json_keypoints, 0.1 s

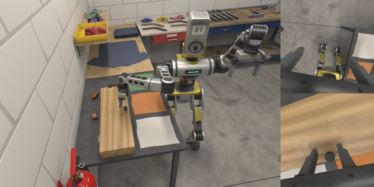R 240 -523 954, 6 -21 -98, -99 -9 -4, 46. L 444 139 1287, 0 0 -100, 0 -100 0, 110. Base. Camera 1197 -352 1793, -78 -2 -62, 1 100 -5
{"right": {"points": [232.5, -497.6, 1071.1, 272.9, -519.4, 955.4, 206.8, -525.7, 952.6]}, "left": {"points": [443.4, 138.9, 1407.4, 443.8, 73.7, 1287.5, 443.6, 203.7, 1287.2]}, "base": [0.0, 0.0, 0.000]}

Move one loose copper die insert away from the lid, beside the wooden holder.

{"right": {"points": [236.5, -527.8, 1073.4, 273.9, -548.1, 956.8, 210.5, -546.2, 953.4]}, "left": {"points": [443.3, 138.9, 1407.5, 443.7, 73.7, 1287.6, 443.5, 203.7, 1287.4]}, "base": [0.2, 0.0, 0.000]}
